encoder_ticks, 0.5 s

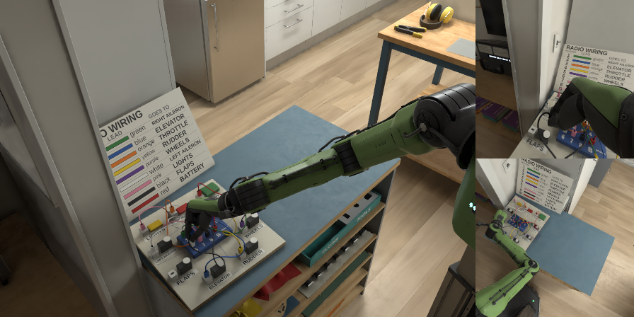R joints -2 41 98 -60 92, 516 -464 1045, 48 6 -88, 36 -92 14, 0, tips 14 35 125, 16 53 126, 7 45 65, -10 43 58. Torso joints 912. Base. Camera 680 271 1941, -29 -70 -66, -91 42 -4
2021,2513,3169,1366,3096,0,14,35,125,16,53,126,7,45,65,-10,43,58,912,0,0,2048

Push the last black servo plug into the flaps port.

2101,2437,2972,1553,3222,0,16,53,120,19,36,120,7,45,63,-10,43,57,912,0,0,2048
